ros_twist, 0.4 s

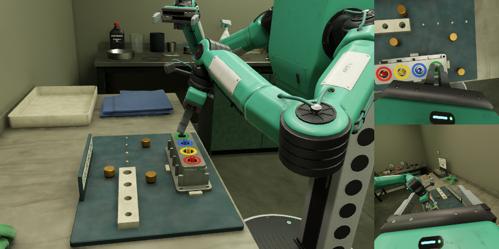R 496 -92 362, 32 94 -13, 95 -32 1, 110. L 497 143 100, 33 -8 -94, -24 -97 0, 11. Camera 624 942 424, -16 -92 -36, -99 16 3

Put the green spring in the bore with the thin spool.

right_twist: {linear: {x: 0.000, y: 0.000, z: 0.000}, angular: {x: 0.00, y: 0.00, z: 0.00}}
right_gripper: {position: 0.110}
left_twist: {linear: {x: 0.000, y: -0.001, z: -0.024}, angular: {x: 0.00, y: 0.00, z: 0.00}}
left_gripper: {position: 0.000}
